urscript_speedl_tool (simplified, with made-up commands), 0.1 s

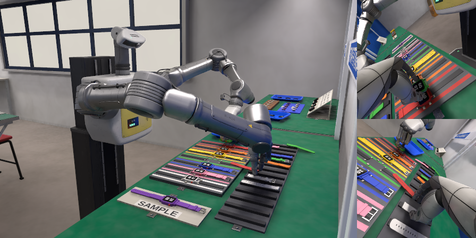R 269 409 903, 0 100 1, 49 -1 87, 29, tips 15 28 134, 26 73 135, 7 73 135, -11 44 71. L 213 393 1220, 0 100 1, 55 -1 84, 19, tips 15 -27 134, 17 -76 135, 7 -49 68, -11 -46 60. Base. Camera 444, 0 24 97, 100 1 0

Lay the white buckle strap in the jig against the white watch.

right: speedl(in_tool([0.000, 0.000, 0.000, 0.00, 0.00, 0.00]), a=5)
right: rq_move(183)
right: set_thumb([0.000, 0.000, 0.000])
right: set_index([0.000, 0.000, 0.000])
right: set_middle([0.000, 0.000, 0.000])
right: set_ring([0.000, 0.000, 0.000])
left: speedl(in_tool([-0.029, -0.270, -0.002, 0.00, -0.02, -0.07]), a=5)
left: rq_move(246)
left: set_thumb([0.000, 0.000, 0.000])
left: set_index([0.000, 0.000, 0.000])
left: set_middle([0.000, 0.000, 0.000])
left: set_ring([0.000, 0.000, 0.000])
set_base([0.000, 0.000, 0.00])
